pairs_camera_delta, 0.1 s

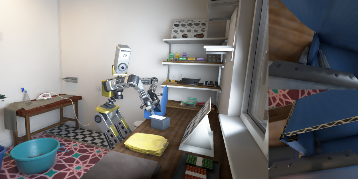R 191 249 1547, 47 88 -4, 34 -14 93, 9. L 275 207 1761, 50 87 4, -30 22 -93, 31. Base. Camera 507, 3 -99 -16

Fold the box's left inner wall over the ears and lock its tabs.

R: position x=+0 y=+3 z=+0 rotation rx=-0.4 ry=+0.2 rz=-0.8 grip=-9 | L: position x=+3 y=-2 z=+3 rotation rx=-3.9 ry=+2.1 rz=+1.7 grip=-10 | base forward=+0 left=+0 turn_left=+0.0
